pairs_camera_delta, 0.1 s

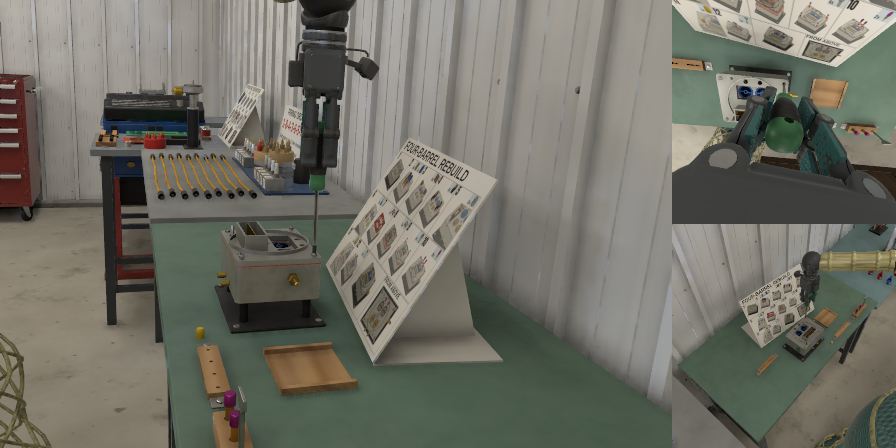R -26 -106 954, -6 97 25, 10 26 -96, 31. Base. Camera 413, 6 -97 -26

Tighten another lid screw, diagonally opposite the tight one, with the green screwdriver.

position x=+1 y=+1 z=+2 rotation rx=-1.7 ry=+26.0 rz=+7.0 grip=-31 | base forward=+0 left=+0 turn_left=+0.0
